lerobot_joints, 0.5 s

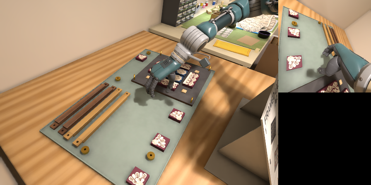R joints 61 59 -87 114 49 -41 27, 489 -119 76, 3 1 -100, 77 64 3, 52, tips 15 13 124, 24 80 125, 7 80 125, -10 40 66, -21 39 60. Torso joints 694. Base. Camera 407 396 522, 23 -71 -66, -94 -34 3
{"j1.pos": 61.5, "j2.pos": 59.1, "j3.pos": -87.5, "j4.pos": 114.1, "j5.pos": 49.3, "j6.pos": -40.5, "j7.pos": 27.1, "grip.pos": 54, "thumb_x.pos": 14.8, "thumb_y.pos": 13.0, "thumb_z.pos": 124.4, "index_x.pos": 23.9, "index_y.pos": 80.0, "index_z.pos": 125.1, "middle_x.pos": 6.6, "middle_y.pos": 80.2, "middle_z.pos": 125.3, "ring_x.pos": -9.9, "ring_y.pos": 40.3, "ring_z.pos": 65.8, "little_x.pos": -21.1, "little_y.pos": 39.3, "little_z.pos": 59.5, "t1.pos": 693.8, "forward.pos": 0.0, "left.pos": 0.0, "turn_left.pos": 0.0}

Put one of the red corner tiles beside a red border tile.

{"j1.pos": 66.8, "j2.pos": 44.0, "j3.pos": -94.3, "j4.pos": 110.9, "j5.pos": 65.0, "j6.pos": -37.2, "j7.pos": 2.2, "grip.pos": 54, "thumb_x.pos": 14.9, "thumb_y.pos": 12.7, "thumb_z.pos": 124.4, "index_x.pos": 23.9, "index_y.pos": 79.6, "index_z.pos": 125.2, "middle_x.pos": 6.6, "middle_y.pos": 79.6, "middle_z.pos": 125.3, "ring_x.pos": -9.9, "ring_y.pos": 40.3, "ring_z.pos": 65.8, "little_x.pos": -20.7, "little_y.pos": 39.4, "little_z.pos": 59.8, "t1.pos": 695.6, "forward.pos": 0.0, "left.pos": 0.0, "turn_left.pos": 0.0}
